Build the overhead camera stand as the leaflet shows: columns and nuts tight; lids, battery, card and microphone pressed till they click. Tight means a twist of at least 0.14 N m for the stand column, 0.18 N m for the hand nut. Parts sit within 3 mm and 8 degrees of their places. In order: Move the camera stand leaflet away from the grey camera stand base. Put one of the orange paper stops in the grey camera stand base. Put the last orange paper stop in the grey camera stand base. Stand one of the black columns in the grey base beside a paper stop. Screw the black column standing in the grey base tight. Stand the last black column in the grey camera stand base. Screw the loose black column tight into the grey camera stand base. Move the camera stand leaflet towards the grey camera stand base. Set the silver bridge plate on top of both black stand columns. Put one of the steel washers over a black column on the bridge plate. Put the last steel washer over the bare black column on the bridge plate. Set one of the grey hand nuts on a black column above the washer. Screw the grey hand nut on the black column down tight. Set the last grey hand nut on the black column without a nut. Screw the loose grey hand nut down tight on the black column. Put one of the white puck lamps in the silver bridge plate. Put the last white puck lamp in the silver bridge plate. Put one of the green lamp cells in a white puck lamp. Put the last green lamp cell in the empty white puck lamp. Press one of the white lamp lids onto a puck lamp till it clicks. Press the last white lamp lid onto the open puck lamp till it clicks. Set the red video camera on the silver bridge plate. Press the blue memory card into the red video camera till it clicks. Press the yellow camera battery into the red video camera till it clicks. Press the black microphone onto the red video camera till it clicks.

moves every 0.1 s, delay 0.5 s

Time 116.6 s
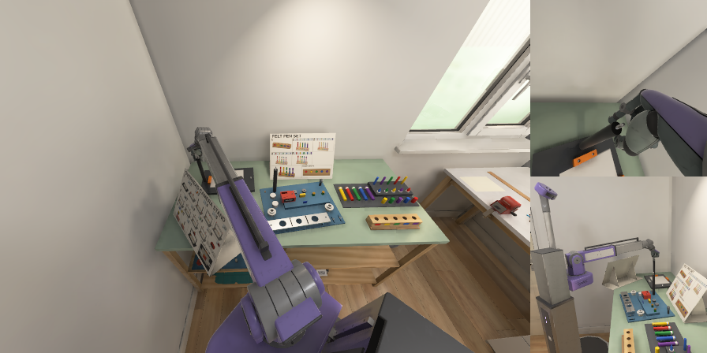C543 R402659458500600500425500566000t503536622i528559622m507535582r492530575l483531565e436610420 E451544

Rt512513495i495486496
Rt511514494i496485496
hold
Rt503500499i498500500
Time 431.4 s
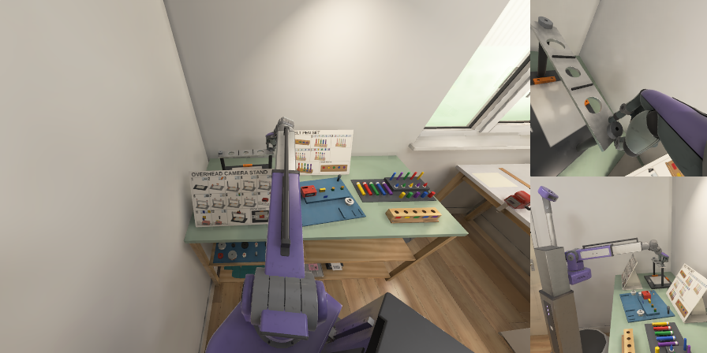C544 R507655474500600500452500588000t502533622i528559622m507535581r492530575l483532565e522607427 E451544

Rt510515495
Rt503499500i497500500
Rt501497499i499503500
Rt500496499i500504500
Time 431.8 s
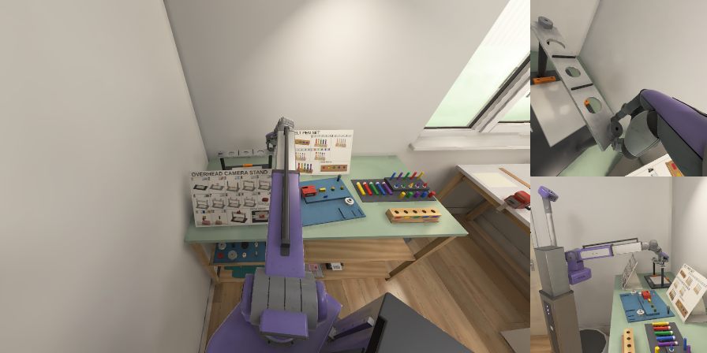C544 R508655474500600500452500588004t507530622i523564623m507534581r492530575l483532565e522607427 E451544

Rt497497500i503502501
Rt491500500i509500501
Rt486504500i514496500
Rt486508500i513493499
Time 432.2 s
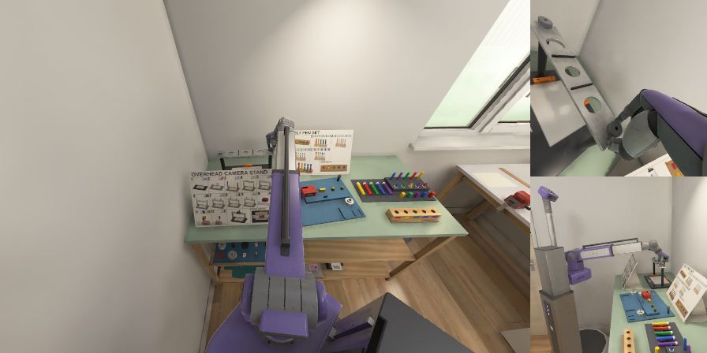C544 R508655474500600500452500588008t515527623i516565623m507534581r492530575l483532565e522607427 E451544

Rt493508500i507492499
Rt502511499i498490498
Rt509513498i493486496
Rt511513498i492485496
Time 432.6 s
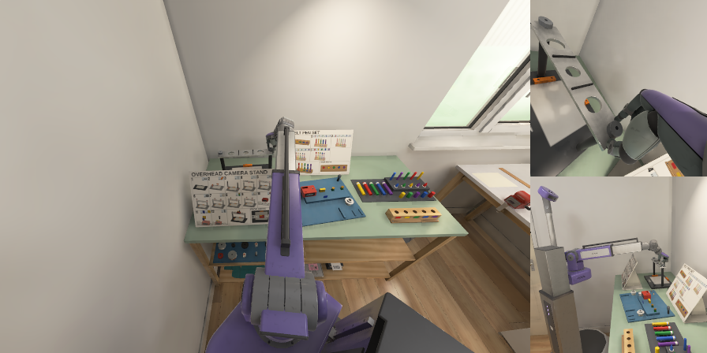C544 R508655474500600500452500588013t511524622i520569623m507534581r492530575l483532565e522607427 E451544

Rt512508499i493489497
hold
Rt513509498i493489497
Rt513510497i493489497
